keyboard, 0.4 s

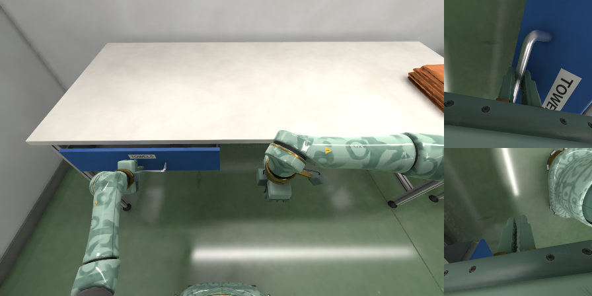R 134 507 231, 0 100 3, -1 3 -100, 7. L -323 637 382, -1 74 67, -2 -67 74, 12. Base. Head 0 52. Camera 1322, 0 79 62, 100 0 0

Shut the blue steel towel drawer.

R> z2 L> a1 w25 x11
